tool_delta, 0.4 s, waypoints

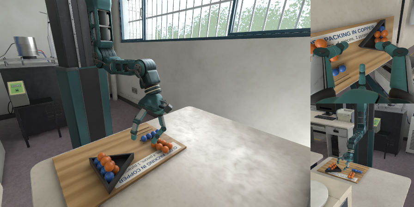R -46 293 451, -33 87 -38, -94 -34 4, 79, tips 0 -48 153, 40 23 152, -42 24 152. Base. Camera 396, 0 35 94, 100 -1 0

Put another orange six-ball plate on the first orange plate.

R464444477537472469501t500500500i502501500m501499500 B500500500
